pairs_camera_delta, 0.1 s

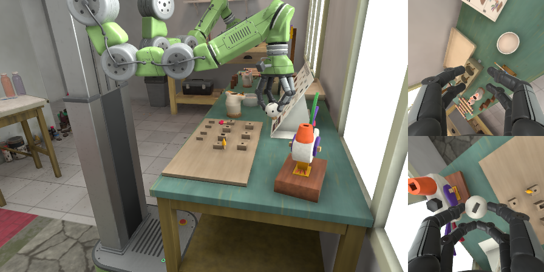R 220 -92 834, 5 96 28, -69 -17 71, 35, tips 18 -24 146, 18 26 146, -18 6 141, -18 -5 140. L 225 -494 1472, 58 66 47, -77 64 5, 40, tips 18 28 146, 18 -28 147, -18 -28 146, -18 28 146. Base. Camera 490, -4 -91 -41

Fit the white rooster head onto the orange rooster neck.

R: position x=+9 y=-1 z=-24 rotation rx=-2.6 ry=-8.7 rz=-2.5 grip=-15 thumb thumb_x=+0 thumb_y=+29 thumb_z=-12 index index_x=+0 index_y=-43 index_z=-21 middle middle_x=+0 middle_y=-18 middle_z=-10 ring ring_x=+0 ring_y=+17 ring_z=-10 | L: position x=+0 y=+0 z=+0 grip=+1 thumb thumb_x=+0 thumb_y=+0 thumb_z=+0 index index_x=+0 index_y=-1 index_z=+0 middle middle_x=+0 middle_y=+0 middle_z=+0 ring ring_x=+0 ring_y=+0 ring_z=+0 | base forward=+0 left=+0 turn_left=+0.0
